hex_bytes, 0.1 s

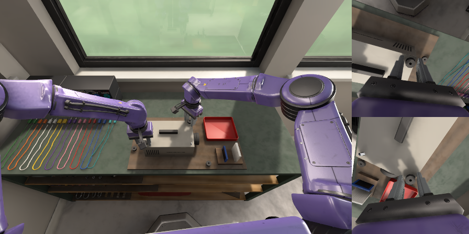R 71 595 449, 0 100 0, -65 0 76, 34. L -141 596 326, 0 100 0, -99 0 -12, 34. Base. Head -6 52. Camera 727, 0 78 62, 100 0 0

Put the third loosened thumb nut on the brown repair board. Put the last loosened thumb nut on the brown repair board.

8008008008017FFAABA267FA7FF8007FF801AACA25800800800800800
